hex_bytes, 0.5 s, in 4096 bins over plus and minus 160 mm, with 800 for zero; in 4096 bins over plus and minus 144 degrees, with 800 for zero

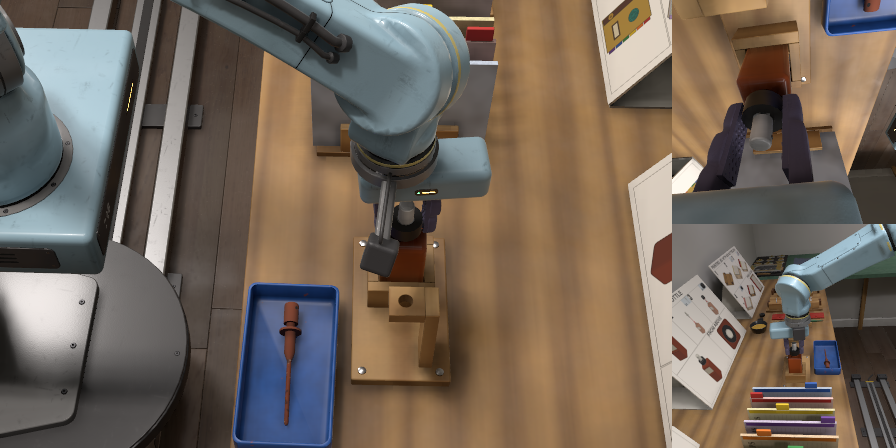R 43 749 513, 0 100 0, -100 0 -7, 29. Camera 866, 0 83 56, 100 0 0

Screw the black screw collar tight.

7697B2806800801B16FFF
